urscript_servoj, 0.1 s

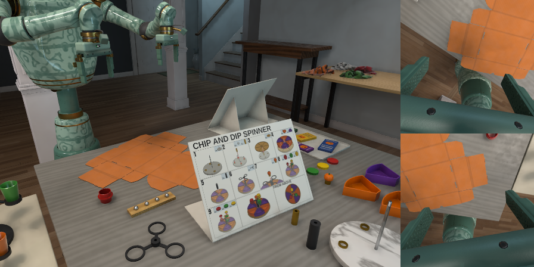R joints 68 28 -60 77 111 -128 86, 532 -199 415, 1 0 -100, 1 -100 0, 110. L joints 60 24 -45 77 109 -143 92, 533 209 417, 1 0 -100, 1 -100 0, 110. Torso joints 559. Base. Camera 1381 -860 617, -49 78 -39, 85 53 -1
servoj([1.1886, 0.4881, -1.0476, 1.3451, 1.9417, -2.2342, 1.5056]) # right
rq_move(0) # right
servoj([1.0542, 0.4154, -0.7790, 1.3488, 1.9083, -2.4904, 1.5980]) # left
rq_move(0) # left
set_torso([0.559])
set_base([0.000, 0.000, 0.0000])

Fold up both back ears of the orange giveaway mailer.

servoj([1.1917, 0.4892, -1.0563, 1.3440, 1.9396, -2.2233, 1.5007]) # right
servoj([1.0605, 0.4225, -0.7942, 1.3481, 1.9061, -2.4705, 1.5878]) # left
set_torso([0.555])
set_base([0.000, 0.000, 0.0002])
